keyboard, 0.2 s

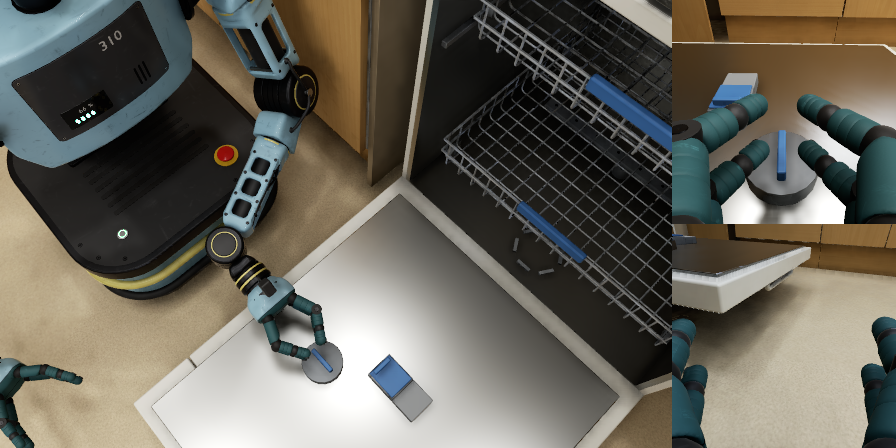R -554 1087 127, 87 7 -49, -48 -5 -87, 112, tips 19 -66 131, 19 66 131, -19 66 131, -19 -66 131. L -77 995 219, 66 20 -73, -74 0 -67, 18, tips 19 16 131, 19 -18 131, -19 -18 131, -19 18 131. Camera 1239, -3 91 41, 100 3 0

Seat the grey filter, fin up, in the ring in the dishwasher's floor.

L> d1 f11 w1 x16 thumb 0 -4 -1 index 0 6 -2 middle 0 6 -2 ring 0 -5 -2
